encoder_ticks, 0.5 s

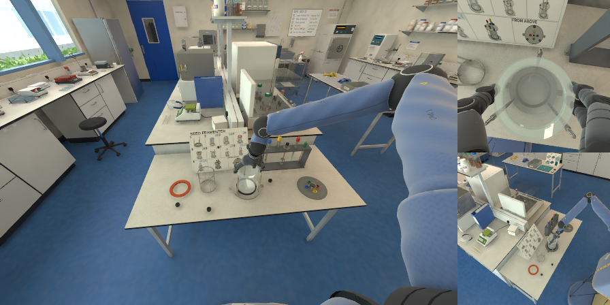R joints 103 40 -122 116 -57 -19 -112, 755 -202 969, 33 3 -94, 6 -100 -1, 128, tips 0 -77 178, 15 74 179, -15 73 178. Torso joints 812. Base. Camera 143 -17 1637, 76 -9 -65, -12 -99 0
3220,2506,658,3366,1402,1828,769,128,0,-77,178,15,74,179,-15,73,178,812,0,0,2048

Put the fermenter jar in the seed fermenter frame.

3209,2506,656,3362,1408,1820,763,113,0,-49,180,15,50,181,-15,50,181,813,0,0,2048
